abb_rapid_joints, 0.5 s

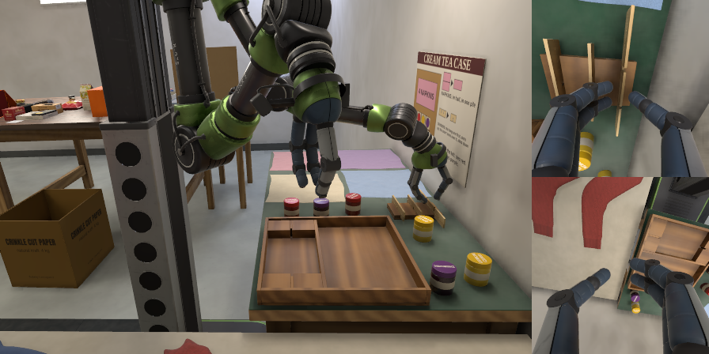R joints 42 -3 142 -19 -102 -160, 318 -471 295, 0 0 -100, -31 95 0, 25, tips 0 -22 146, 12 21 147, -12 21 147. L joints -24 25 61 -26 -44 -144, 674 2 54, 12 0 -99, 99 0 12, 21, tips 0 19 145, 12 -18 147, -12 -18 147. Torso joints 769. Base. Camera 279 -957 487, -6 93 -35, 100 5 -5
T_ROB_R: MoveAbsJ [42.4,-3.0,142.5,-18.5,-102.3,-160.1], vmax, fine, tool0;
T_ROB_R: g_MoveTo 25.5;
T_ROB_R: Set_thumb [0.0,-22.0,145.6];
T_ROB_R: Set_index [11.5,20.6,146.7];
T_ROB_R: Set_middle [-11.5,20.6,146.7];
T_ROB_L: MoveAbsJ [-24.3,24.8,60.8,-26.0,-43.5,-143.7], vmax, fine, tool0;
T_ROB_L: g_MoveTo 20.6;
T_ROB_L: Set_thumb [0.0,19.5,145.3];
T_ROB_L: Set_index [11.5,-18.2,146.8];
T_ROB_L: Set_middle [-11.5,-18.2,146.8];
Set_torso [769.1];
Set_base [0.0,0.0,0.0];

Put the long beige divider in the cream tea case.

T_ROB_R: g_MoveTo 26.2;
T_ROB_R: Set_thumb [0.0,-22.6,146.0];
T_ROB_R: Set_index [11.5,20.9,146.8];
T_ROB_R: Set_middle [-11.5,20.9,146.8];
T_ROB_L: MoveAbsJ [-24.0,26.9,53.6,-28.6,-38.8,-140.4], vmax, fine, tool0;
T_ROB_L: g_MoveTo 21.0;
T_ROB_L: Set_thumb [0.0,19.7,145.4];
T_ROB_L: Set_index [11.5,-18.5,146.9];
T_ROB_L: Set_middle [-11.5,-18.5,146.9];
Set_base [0.1,0.0,0.0];
